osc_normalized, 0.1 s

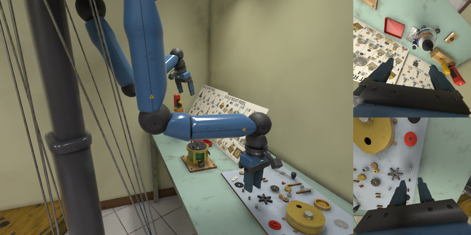R 349 -392 85, 0 0 -100, -99 14 0, 31. L 575 216 303, 29 0 -96, 0 100 0, 94. Base. Camera -227 -725 527, 58 76 -30, 79 -62 -3

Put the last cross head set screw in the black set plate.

[-0.003, -0.035, -0.033, 0.000, 0.002, -0.016, 0.34, 0.000, 0.000, 0.000, 0.000, 0.000, 0.000, -1.00, 0.000, 0.000, 0.000]
